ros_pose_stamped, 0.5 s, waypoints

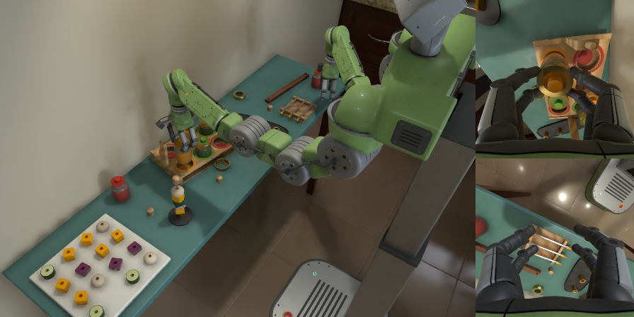R 402 -475 139, -1 0 -100, -47 88 0, 60, tips 18 -38 147, 18 38 147, -18 38 147, -18 -38 146. L 673 130 147, 0 0 -100, 95 -31 0, 42, tips 20 29 145, 18 -29 145, -18 -25 144, -18 25 145. Base. Camera -82 908 1131, 39 -59 -70, -82 -57 3
right_pose: {position: {x: 0.4021, y: -0.4754, z: 0.1388}, orientation: {x: 0.240, y: -0.971, z: 0.000, w: 0.005}}
right_gripper: {position: 0.0598}
right_thumb: {thumb_x: 0.0183, thumb_y: -0.0378, thumb_z: 0.1469}
right_index: {index_x: 0.0184, index_y: 0.0380, index_z: 0.1467}
right_middle: {middle_x: -0.0184, middle_y: 0.0378, middle_z: 0.1467}
right_ring: {ring_x: -0.0184, ring_y: -0.0377, ring_z: 0.1465}
left_pose: {position: {x: 0.6733, y: 0.1301, z: 0.1474}, orientation: {x: 0.810, y: 0.586, z: 0.001, w: 0.001}}
left_gripper: {position: 0.0420}
left_thumb: {thumb_x: 0.0200, thumb_y: 0.0289, thumb_z: 0.1450}
left_index: {index_x: 0.0184, index_y: -0.0291, index_z: 0.1452}
left_middle: {middle_x: -0.0184, middle_y: -0.0250, middle_z: 0.1442}
left_ring: {ring_x: -0.0184, ring_y: 0.0252, ring_z: 0.1446}
base: {forward: 0.0000, left: 0.0000, turn_left: 0.000}

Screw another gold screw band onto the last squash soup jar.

right_pose: {position: {x: 0.4020, y: -0.4754, z: 0.1385}, orientation: {x: 0.240, y: -0.971, z: 0.000, w: 0.005}}
right_gripper: {position: 0.0603}
right_thumb: {thumb_x: 0.0183, thumb_y: -0.0386, thumb_z: 0.1469}
right_index: {index_x: 0.0184, index_y: 0.0386, index_z: 0.1469}
right_middle: {middle_x: -0.0184, middle_y: 0.0373, middle_z: 0.1468}
right_ring: {ring_x: -0.0184, ring_y: -0.0381, ring_z: 0.1460}
left_pose: {position: {x: 0.6730, y: 0.1263, z: 0.1271}, orientation: {x: 0.811, y: 0.586, z: 0.001, w: 0.001}}
left_gripper: {position: 0.0267}
left_thumb: {thumb_x: 0.0183, thumb_y: -0.0050, thumb_z: 0.1309}
left_index: {index_x: 0.0184, index_y: 0.0178, index_z: 0.1210}
left_middle: {middle_x: -0.0184, middle_y: 0.0176, middle_z: 0.1212}
left_ring: {ring_x: -0.0184, ring_y: -0.0179, ring_z: 0.1211}
base: {forward: 0.0001, left: 0.0000, turn_left: 0.000}
